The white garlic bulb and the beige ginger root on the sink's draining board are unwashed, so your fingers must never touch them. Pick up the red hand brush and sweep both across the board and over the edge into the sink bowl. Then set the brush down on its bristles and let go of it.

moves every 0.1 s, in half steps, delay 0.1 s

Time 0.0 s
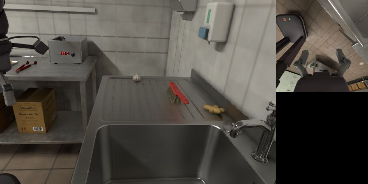C524 R432547342500600500576500435070e410499354

hold
R512500508497498493500
R530498517490494481500
R552494529484488468500
R575486539482484457500
R591474550481480445500
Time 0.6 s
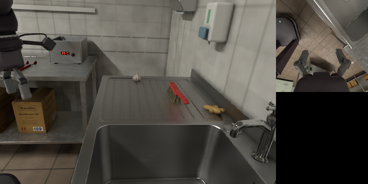C524 R440547346517598492578482440070e409499359

R602460556484476438500
R607452561492474438500
R610448562497472443500
R610450562503472453500
R610456562509472462500
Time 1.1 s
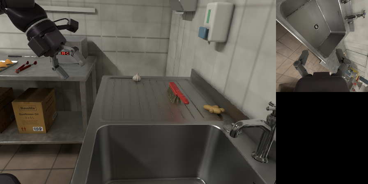C524 R468536361565576494568438460070e412499373

R610468564512470475500
R610482564512468488500
R612490566511468496500
R612496566512468500500
R613498568513468502500
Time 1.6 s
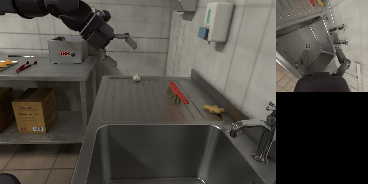C524 R498530378574564520567432472070e434498376

R611500568511468504500
R610498566511468506500
R612498566511468506500
R612498566509468506500
R610500566507468507500
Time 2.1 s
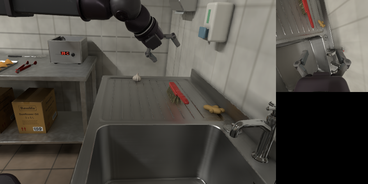C524 R528530396561564547576437487070e469499378

R603500562507470507500
R594498557507472507500
R576498545505478507500
R557498534505482505500
R533498522503490504500
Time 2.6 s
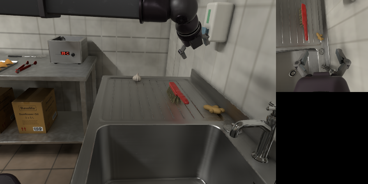C524 R553530411543564563582442503070e504499383

R514498508
R500498500500500500500
hold
R500500500
R502502500
